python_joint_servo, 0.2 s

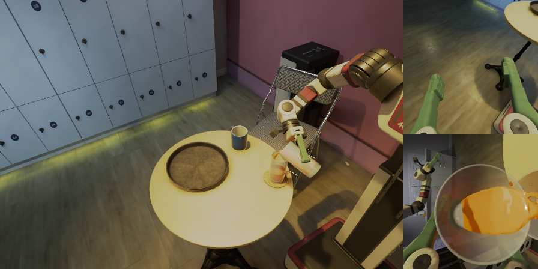R joints -36 48 109 -66 58 -9, 240 -232 950, 33 82 -47, -17 -44 -88, 63. L joints 4 39 70 -79 56 -64, 480 296 919, 61 -62 -50, -56 -78 28, 100. Torso joints 825. Camera 785 139 1620, -31 -69 -66, -88 47 -8
right.servo_j([-0.621, 0.846, 1.896, -1.150, 1.009, -0.158])
right.gripper.move(0.063)
left.servo_j([0.076, 0.673, 1.229, -1.381, 0.972, -1.118])
left.gripper.move(0.100)
torso.move(0.825)

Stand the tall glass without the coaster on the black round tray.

right.servo_j([-0.655, 0.889, 1.981, -1.275, 0.893, -0.128])
right.gripper.move(0.052)
